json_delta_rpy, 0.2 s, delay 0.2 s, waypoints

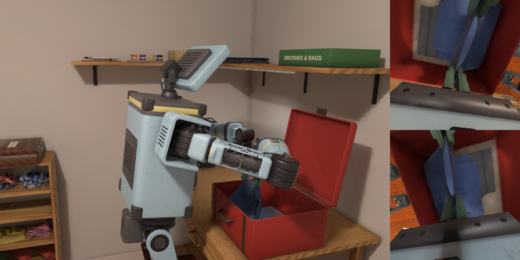R 376 -114 214, 1 25 -97, 100 -4 -1, 7. L 391 8 211, -1 -14 -99, -100 3 0, 6. Base. Camera -385 -1336 767, 35 91 -21, 94 -35 2

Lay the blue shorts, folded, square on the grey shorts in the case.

{"right": {"position": {"x": 28.9, "y": -1.7, "z": -26.7}, "rotation": {"roll": 0.0, "pitch": -0.1, "yaw": 0.0}, "grip": 0.05}, "left": {"position": {"x": 29.7, "y": -0.7, "z": -28.0}, "rotation": {"roll": -0.1, "pitch": -0.3, "yaw": 0.0}, "grip": 0.07}, "base": {"forward": 0.0, "left": -0.2, "turn_left": 0.0}}
